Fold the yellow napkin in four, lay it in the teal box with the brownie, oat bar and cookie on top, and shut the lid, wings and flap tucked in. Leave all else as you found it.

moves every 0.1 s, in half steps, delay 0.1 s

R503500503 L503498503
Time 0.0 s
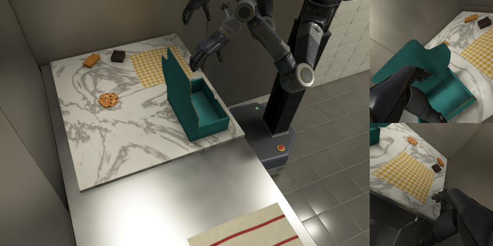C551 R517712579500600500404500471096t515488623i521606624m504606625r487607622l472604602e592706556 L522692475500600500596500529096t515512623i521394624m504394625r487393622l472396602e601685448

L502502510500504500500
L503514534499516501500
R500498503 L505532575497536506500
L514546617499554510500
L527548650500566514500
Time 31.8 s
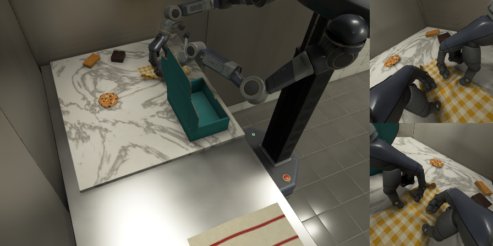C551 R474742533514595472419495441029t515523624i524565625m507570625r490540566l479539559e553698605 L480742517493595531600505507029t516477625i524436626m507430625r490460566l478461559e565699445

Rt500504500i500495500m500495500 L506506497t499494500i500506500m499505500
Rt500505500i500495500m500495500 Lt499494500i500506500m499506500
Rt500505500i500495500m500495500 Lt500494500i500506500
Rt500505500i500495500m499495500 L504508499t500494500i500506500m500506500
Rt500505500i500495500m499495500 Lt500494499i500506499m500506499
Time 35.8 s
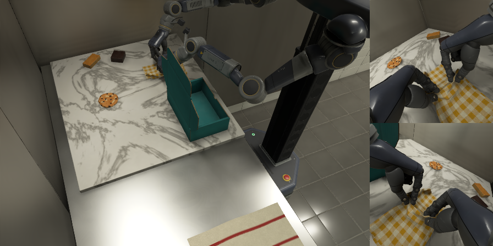C551 R475736534516595473420496441000t514538625i525550626m507552626r490543556l478542551e552695606 L481736517494595531600504508000t514461625i526450626m506446626r490457556l478458551e564698445

R501494501 L504496496
hold
hold
R509476506500498503500 L508476497496502501500
R514450508502496507500e506478517 L516450501494504503500
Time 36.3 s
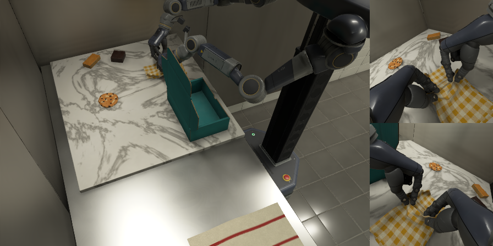C551 R475735533516595472420496441000t514538625i525550626m507552626r490543556l478542551e552695606 L481735517494595530600503508000t514461625i526450626m506446626r490457556l478458551e564697445

R521422512502496510500e509468523 L523424505493506507500
R528406511500494511500e513466524 L527408507492506509500
R533400507500492514500e513462524 L534402502492506509500
R538400501500492514500 L540402497492504511500e484462485
R551406488497494514500 L552408484492500511500
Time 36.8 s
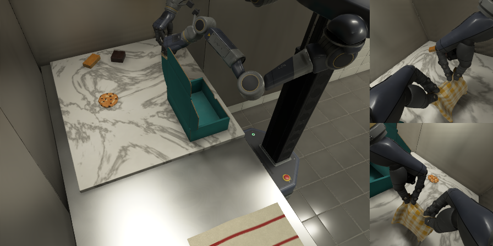C551 R483710535506596473424487436000t514538625i525550626m507552626r490543556l478542551e557685614 L489710519487596524599513502000t514461625i526450626m506447626r490457556l478458551e560689442

R559414474495494514500 L563416470493496513500
R563426458496494513500 L567428454493496513500
R563440444497494511500 L566440441493496510500
R557462427e476476499 L558464423497496506500e520502439
R548484413499498501500e452470489 L548484407499498501500e534514425
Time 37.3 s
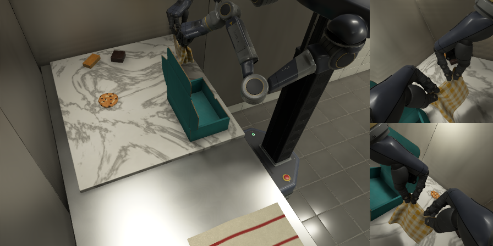C551 R497693524497595470429477433000t514538625i525550626m507552626r490543556l478542551e559682616 L503693508477595519597523504000t514461625i526450626m506447626r490457556l478458551e561687434

R543496405e435472478 L544496400e544522423
R543498402 L544500400e553526426
R544496403 L545498399e561526429
R546498405 L545498399e567526431
R546498405 L547498400e574526435
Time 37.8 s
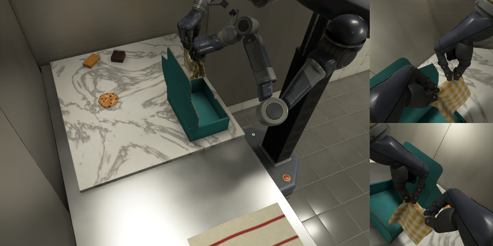C551 R508692498498595470430477433000t514538625i525550626m507552626r490543556l478542551e540674608 L515692482476595519597523504000t514461625i526450626m506447626r490457556l478458551e574693414

R546500405 L544500400e580528444
R544506409 L544506403e589532452
R541512415 L544512412e590534462
R536514435 L537514430e578530478
R526514459 L526514453e558524489
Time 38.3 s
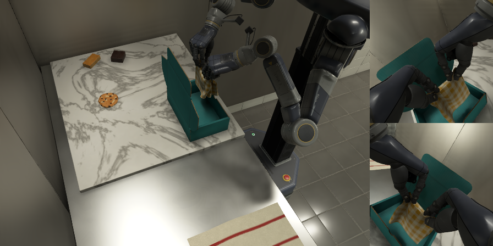C551 R519694473498595470430477433000t514538625i525550626m507552626r490543556l478542551e518669584 L526694457477595519597523505000t514461625i526450626m506447626r490457556l478458551e596701400

R514508483 L514508477e531514494
R504502499
R500500503 L501500499
hold
hold
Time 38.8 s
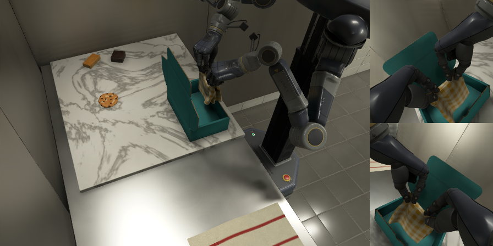C551 R522696469498595469430477433000t515538625i525550626m507552626r490543556l478542551e514669576 L528696453477596519597523504000t514461625i526450626m506447626r490457556l478458551e604704399

L503498497499500501500
L501498499
hold
hold
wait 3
R502518507501502501500 L503518500
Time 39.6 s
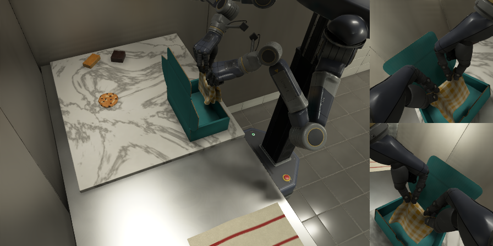C551 R522696469498595469430477433000t514538625i525550626m507552626r490543556l478542551e514669576 L528696453477595518597523504000t514461625i526450626m506447626r490457556l478458551e604704399

R504538510 L506538503
R507546513 L511546506
R513546513501500501500 L516548507500500497500
R521544515 L523546508
R526542517503500500500 L528542511500500497500e543530519
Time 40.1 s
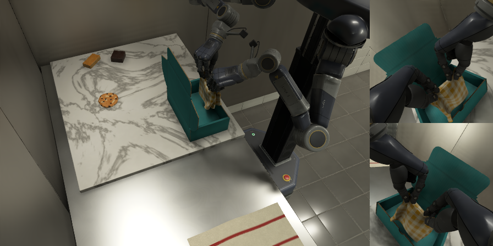C551 R524706471497595470429477433000t515538625i525550626m507552626r490543556l478542551e517678578 L531707455478596519597522504000t514460625i526450626m506447626r490457556l478458551e613714404

R527542515 L528540508e545526519
R520544511501500499500 L523542505
R501544504500502500500e514524511 L504544499499500501500
R483544497499502504500e513520510 L486544492499500504500
R472540492499500507500 L473542485497500506500
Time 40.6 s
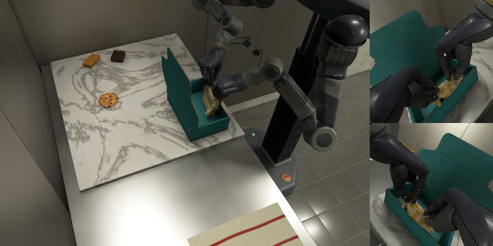C551 R528717473498595470429477433000t515538625i525550626m507552626r490543556l478542551e520684580 L535717457478596519597522504000t514460625i526450626m506447626r490457556l478458551e623720410

R465536491499500510500 L467538482496500507500
R463532489497500511500 L466534481494500509500
R462530488496500510500 L466532481494500509500
R460530489497500509500 L464530479496500510500
R460530489497500509500e506512497 L464530479496500510500
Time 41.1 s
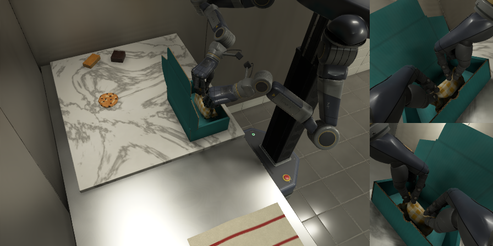C551 R519727469491594467431470434000t515538625i525550626m507552626r490543556l478542551e523690581 L526727453472595516596528503000t514460625i526450626m506447626r490457556l478458551e628723414

R463528489496502510500e506514497 L466530481494500509500
R467524490497502511500e508518497 L470526482494500509500
R472522492497500511500e511520497 L474524483494500511500
R473520493496500510500e511520500 L476522485494498511500
R472518495496500510500 L476520485494498511500
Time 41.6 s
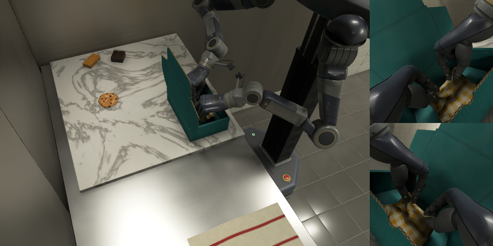C551 R509734465483592464434462435000t515538625i525550626m507552626r490543556l478542551e525695579 L517734449463592513593537502000t514460625i526449626m506447626r490457556l478458551e629724416

R472518495497502511500 L476520485496500510500
R473518493497502511500 L479522485494500509500
R476518493496500510500 L480518486494500509500
R484510499 L490510490496500507500
L497504494
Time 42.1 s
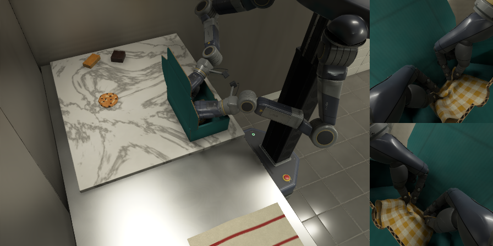C551 R502739462475589461438454436000t515538625i525550626m507552626r490543556l478542551e529701578 L510739446456589510590545500000t514460625i526449626m506447626r490457556l478458551e629725418

R497498506500502503500
hold
R497500503
R501500501500500500500 L503500500500500500500
R501498501
